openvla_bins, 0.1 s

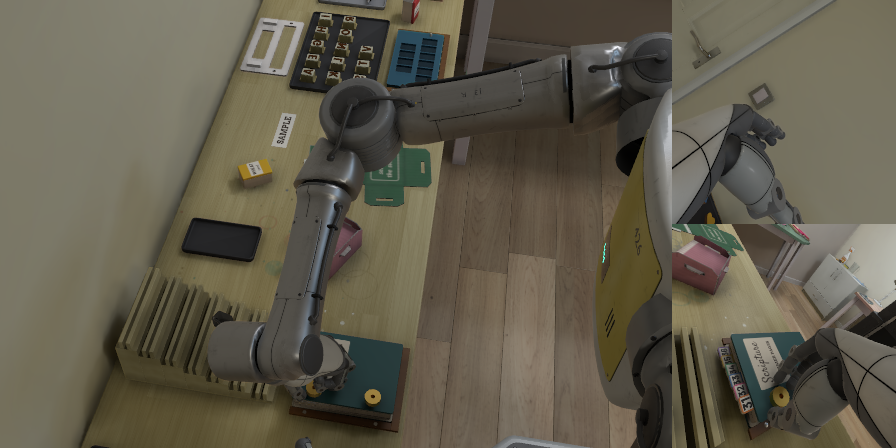R -33 243 1276, -1 65 76, 86 -38 34, 31, tips 15 27 134, 26 72 134, 5 76 135, -11 45 64. L -75 259 838, -67 -64 38, 73 -50 46, 104, tips 9 10 133, 25 -112 135, 6 -113 135, -11 -113 131. Base. Camera 1176, 1 -65 -76

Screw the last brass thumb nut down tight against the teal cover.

128 128 128 128 128 128 80 128 129 128 128 127 128 128 127 128 128 128 129 128 128 128 128 128 128 255 128 128 128 128 128 128 128 128 128 128 128 128 128 128 128
